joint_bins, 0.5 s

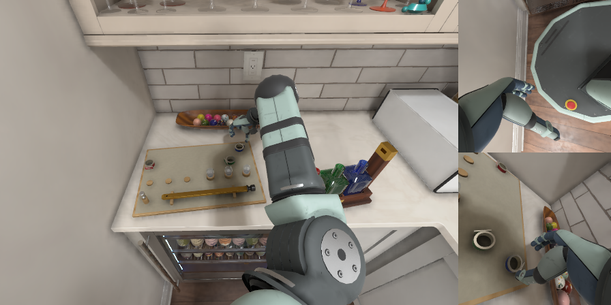R joints 118 43 -49 63 -57 -10 -23, 462 -601 1000, 0 1 -100, 100 5 0, 55, tips 13 6 104, 20 73 105, 5 74 106, -9 34 55. L joints 15 -2 -2 33 1 18 3, 27 188 481, -61 0 -79, -79 0 61, 81, tips 13 10 103, 18 -89 104, 3 -89 105, -11 -90 102. Torso joints 828. Base. Head -52 45. Camera 102 -68 1563, 43 -55 -71, -79 -61 0

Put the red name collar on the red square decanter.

125 135 132 115 125 120 129 175 128 128 128 128 128 128 128 128 128 128 128 128 128 128 128 128 128 128 128 255 128 128 128 128 128 128 128 128 128 128 128 128 128 128 128 128 128 128
